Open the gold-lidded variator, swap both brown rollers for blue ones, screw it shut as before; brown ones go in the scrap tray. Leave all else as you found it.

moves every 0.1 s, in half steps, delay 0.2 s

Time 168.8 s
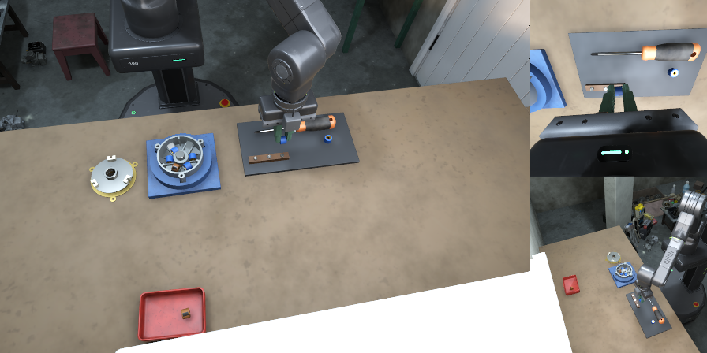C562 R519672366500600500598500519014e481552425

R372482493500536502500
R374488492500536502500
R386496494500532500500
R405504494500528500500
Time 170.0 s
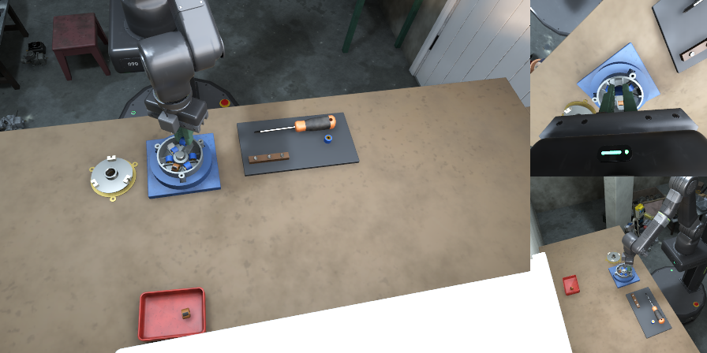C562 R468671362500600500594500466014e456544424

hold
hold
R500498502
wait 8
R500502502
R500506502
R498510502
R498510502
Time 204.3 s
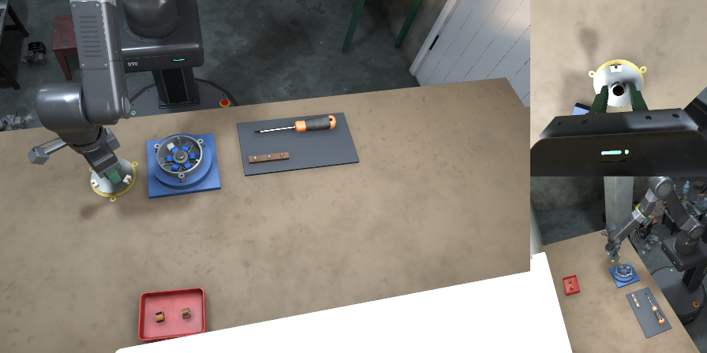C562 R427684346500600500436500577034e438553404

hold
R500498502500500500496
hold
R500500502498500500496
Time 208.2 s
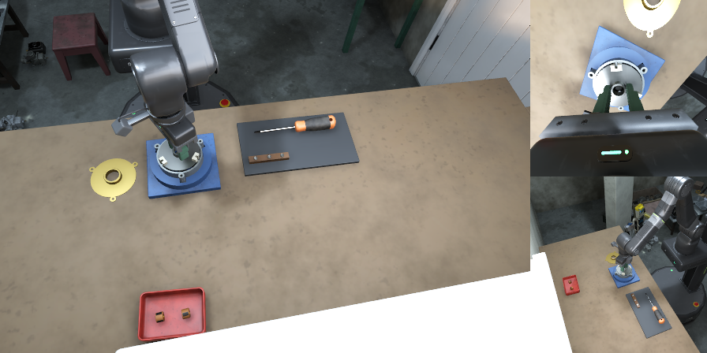C562 R465672355500600500436500577028e456546418

hold
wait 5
R500500500
R500504500
R498508502
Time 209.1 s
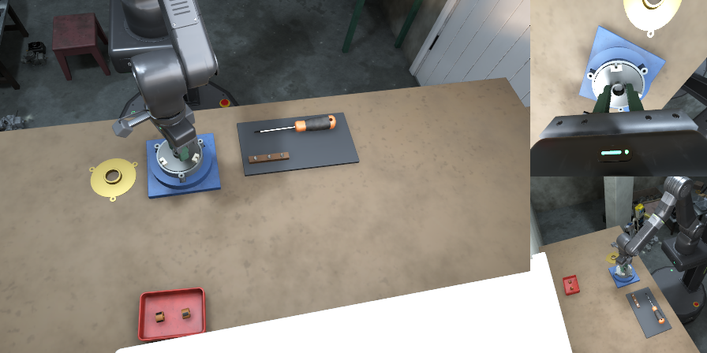C562 R465673355500600500436500577028e456547418

R498510502
R498510502
hold
hold
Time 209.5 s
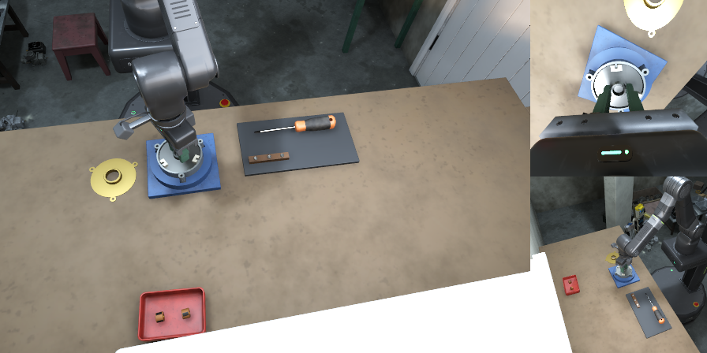C562 R465675355500600500436500577028e456548417

hold
R500500500500500500510
hold
hold
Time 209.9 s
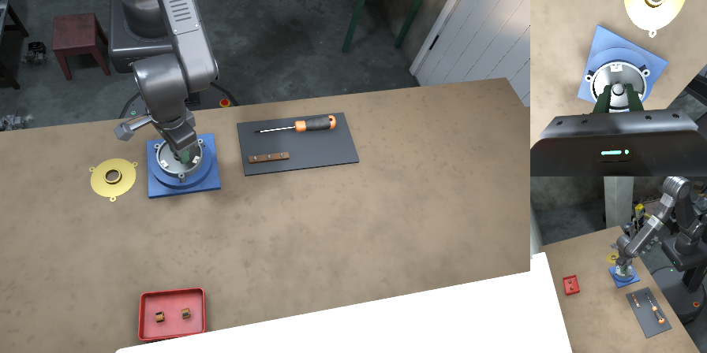C562 R465676355500600500436500577028e456548416

hold
hold
hold
R498498502
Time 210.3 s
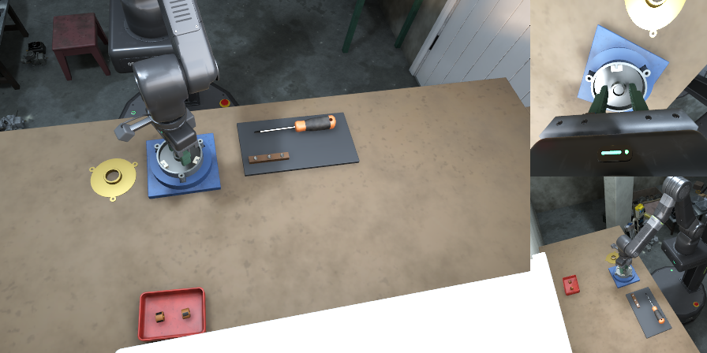C562 R465676355500600500436500577038e457548416

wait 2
R498482502
R494466501500500500514
R470460494
R438468487
R401488478
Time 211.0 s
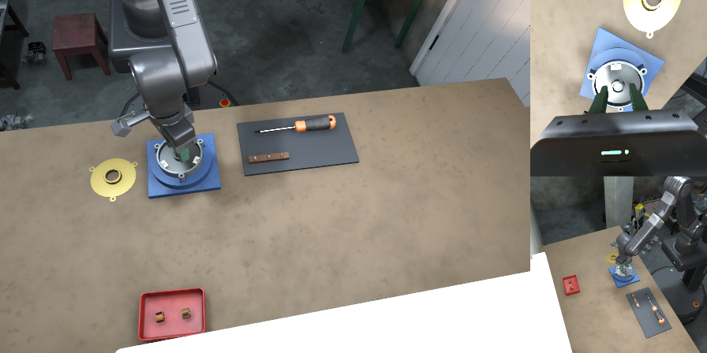C562 R464671355500600500436500577038e456546418

R378510475
R376532474
R391544477498500500500
R421550484
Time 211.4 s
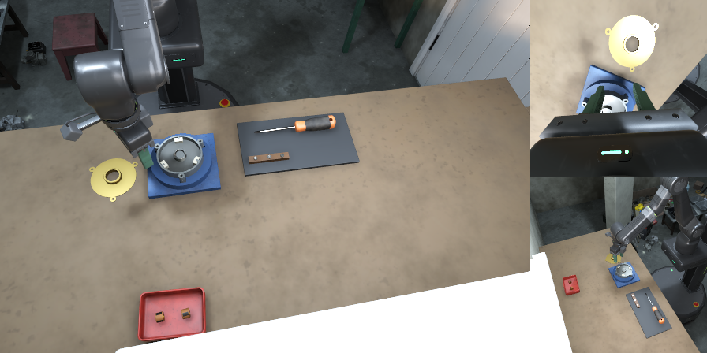C562 R442671350500600501436500577052e446546416

R451546492
R477534497
R490522500
hold
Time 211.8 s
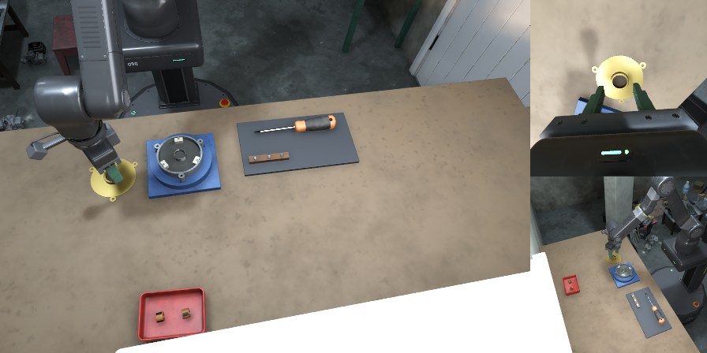C562 R427681346500600500436500577052e439551407

R500502502
hold
hold
hold
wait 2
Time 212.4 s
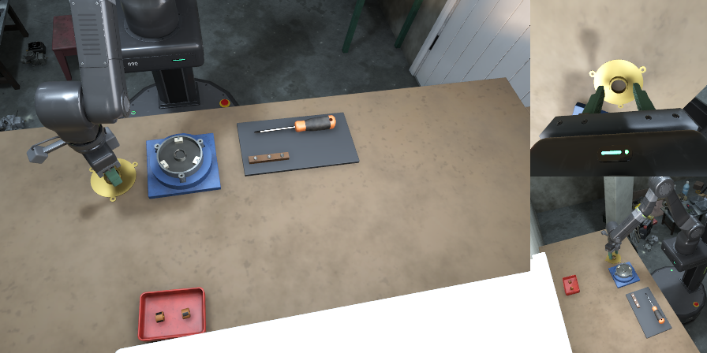C562 R427683346500600500436500577052e438553405

R500510502
R500520502
R500520502
R500514502500500500481
hold
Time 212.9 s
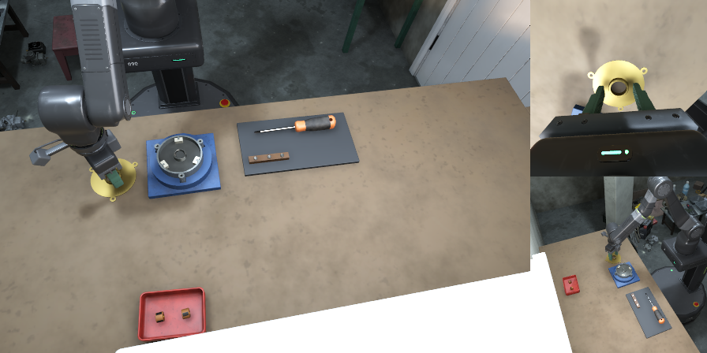C562 R427686346500600500436500577052e438555403

hold
hold
hold
hold
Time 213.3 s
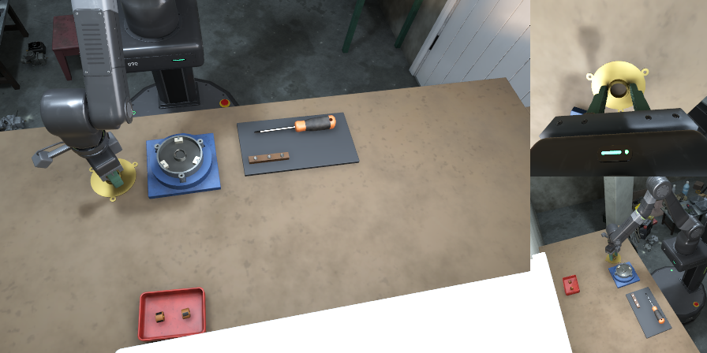C562 R427687346500600500436500577038e439555402

hold
R500498500500500500493
hold
R500500502500500500504
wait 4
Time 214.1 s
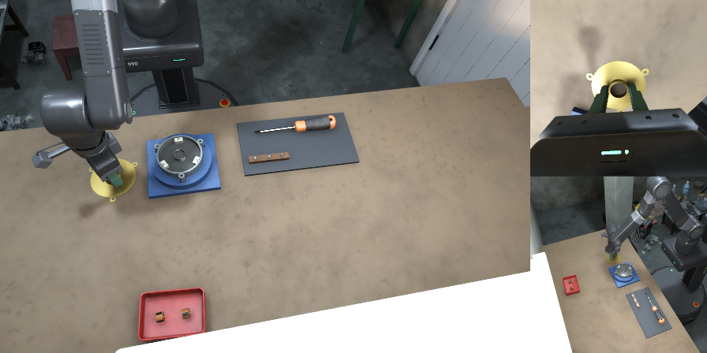C562 R427687346500600500436500577038e439555402

hold
R500494502
R500484502
R504460501
R511440504
R535420509
R561414516
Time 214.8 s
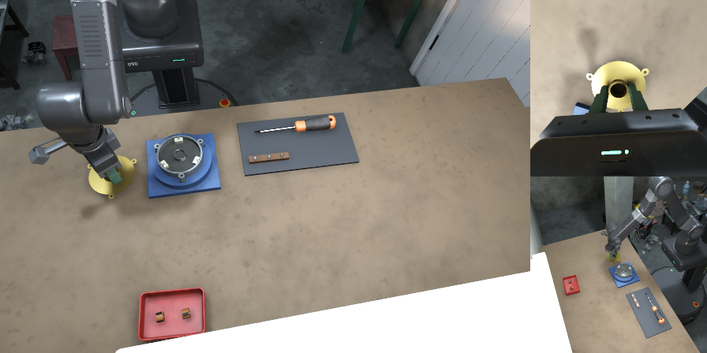C562 R428682346500600500436500577038e439553404

R591428523
R612454527
R614482527
R602502525
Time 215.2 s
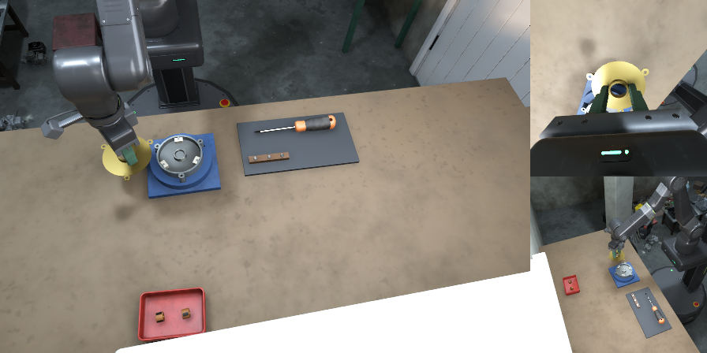C562 R443666350500600500436500577038e443545417

R576514518
R552518513
R528518508
R513514505
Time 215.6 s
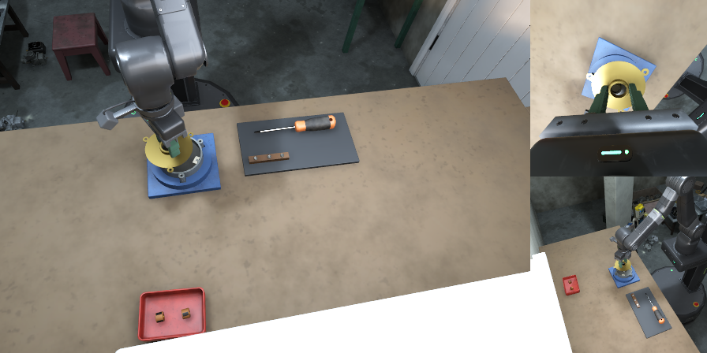C562 R462667355499600500436500577038e452544421

R505508503
hold
hold
hold
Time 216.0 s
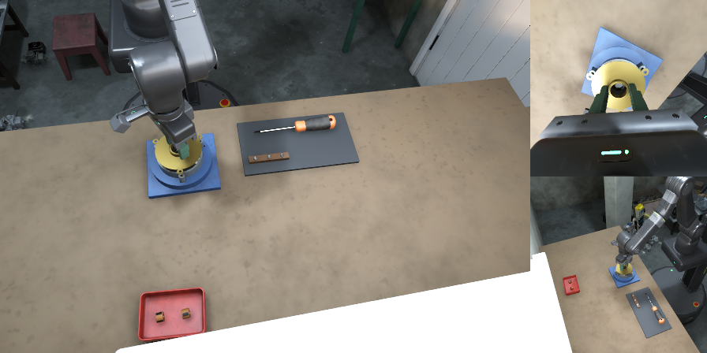C562 R465670355500600500436500577038e455545420

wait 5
R498500500
R498506502
R498510502500498500500
R500510502
R500508502
